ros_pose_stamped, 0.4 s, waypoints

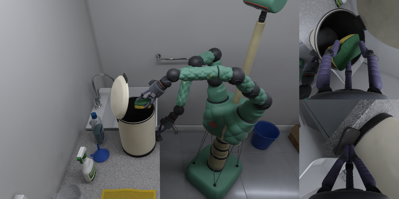R 566 -267 942, 61 -24 -75, 67 66 33, 2. L 682 -271 1327, 58 -43 -70, 56 -41 72, 55. Camera 1254 438 2114, -50 -57 -65, -73 68 -4
right_pose: {position: {x: 0.5658, y: -0.2673, z: 0.9423}, orientation: {x: 0.410, y: 0.842, z: 0.026, w: 0.350}}
right_gripper: {position: 0.0018}
left_pose: {position: {x: 0.6821, y: -0.2713, z: 1.3272}, orientation: {x: 0.821, y: 0.416, z: 0.174, w: 0.349}}
left_gripper: {position: 0.0550}

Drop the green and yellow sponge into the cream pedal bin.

right_pose: {position: {x: 0.5627, y: -0.2664, z: 0.9305}, orientation: {x: 0.410, y: 0.845, z: 0.024, w: 0.342}}
right_gripper: {position: 0.0004}
left_pose: {position: {x: 0.6942, y: -0.3174, z: 1.2910}, orientation: {x: 0.822, y: 0.414, z: 0.175, w: 0.350}}
left_gripper: {position: 0.0539}
